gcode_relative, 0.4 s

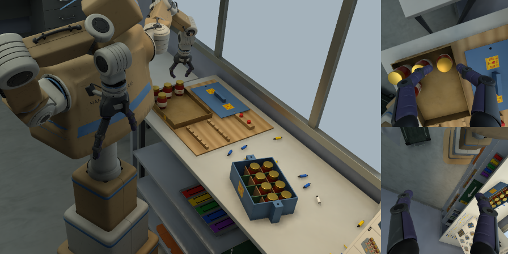R 265 -221 510, 0 0 -100, 0 100 0, 126, tips 0 -74 146, 0 74 147. L -150 740 125, -17 14 -98, 64 77 0, 48, tips 0 33 146, 0 -32 146. Base. Camera 868 -888 1222, -40 70 -59, 84 54 7

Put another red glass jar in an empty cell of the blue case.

T1 G91 G1 X0.0 Y0.3 Z0.1
T2 G91 G1 X1.1 Y-0.7 Z-31.3 A0.0 B0.0 C0.0 S48.0
